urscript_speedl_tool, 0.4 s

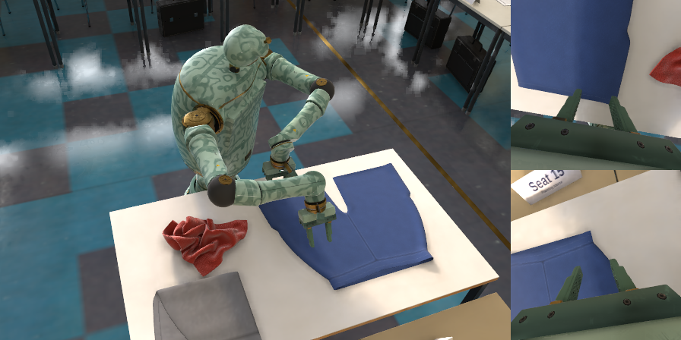R 262 1211 913, 20 91 -35, -94 9 -32, 51. L 131 1248 1189, 1 100 1, -95 1 -32, 51. Base. Camera 2150, 3 70 71, 100 -4 0

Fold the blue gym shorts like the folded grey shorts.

speedl(in_tool([0.057, -0.034, 0.099, -0.05, -0.13, -0.02]), a=5) # right
rq_move(136) # right
speedl(in_tool([-0.020, 0.067, 0.050, 0.07, -0.01, 0.00]), a=5) # left
rq_move(137) # left
set_base([0.000, 0.000, 0.000])
